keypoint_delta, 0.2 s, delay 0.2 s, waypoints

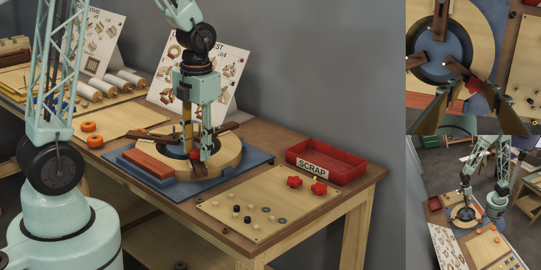R -22 737 1462, 0 100 -1, 69 0 -72, 58. Camera 827, 0 43 90, 100 1 0

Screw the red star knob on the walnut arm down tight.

R499500498488499495513500510
